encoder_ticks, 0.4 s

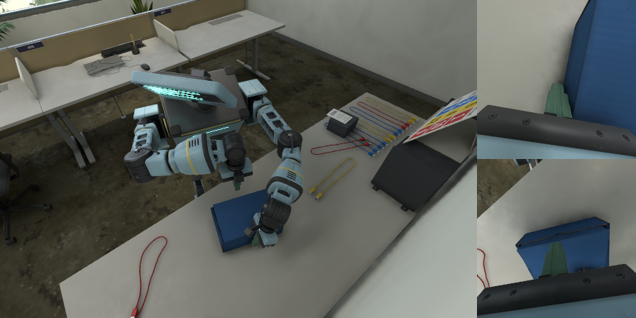R joints 142 9 -86 87 -74 98 -98, 483 12 163, 4 -2 -100, 5 100 -1, 0. L joints 125 7 -92 48 -71 79 -54, 658 17 30, -2 -34 -94, -100 5 0, 0. Torso joints 326. Base. Camera 992 -138 912, -64 20 -74, 34 94 -4
3659,2156,1068,3035,1211,3166,929,0,3469,2131,1003,2595,1237,2944,1437,0,326,0,0,2048

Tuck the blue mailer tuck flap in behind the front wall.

3649,2135,1066,2942,1213,3188,860,0,3466,2135,1002,2605,1233,2934,1440,0,326,0,0,2048
